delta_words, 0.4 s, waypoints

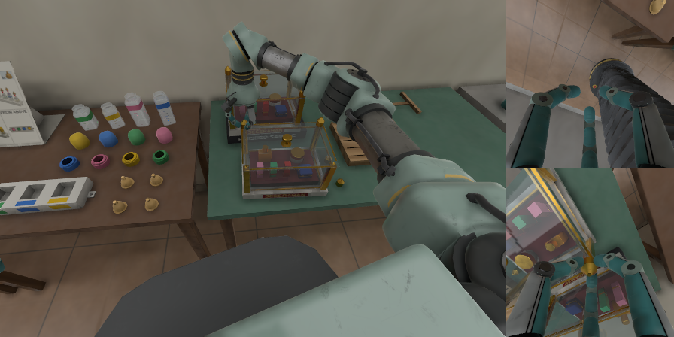R -27 466 554, 0 100 0, -53 0 85, 20, tips 0 -18 146, 17 6 146, -13 12 146. L -418 364 65, 0 100 0, 46 0 89, 34, tips 0 25 146, 21 -13 147, -22 -13 147. Base. Camera 637, 0 79 62, 100 0 0

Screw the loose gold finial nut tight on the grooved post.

R right 0 tipaway 0 open 9t500496500i504502500m497502500 L right 0t500500500i500500500m500500500 B500500500
